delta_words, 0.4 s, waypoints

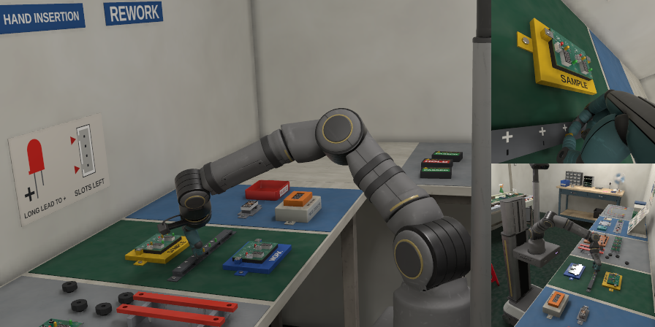R -140 515 1327, 16 98 6, -28 -1 96, 0, tips 15 31 90, 16 46 91, 5 36 60. Camera 527, -2 23 97, 100 7 0

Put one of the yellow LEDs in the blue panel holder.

R up 2t500503499i500497499m500500497
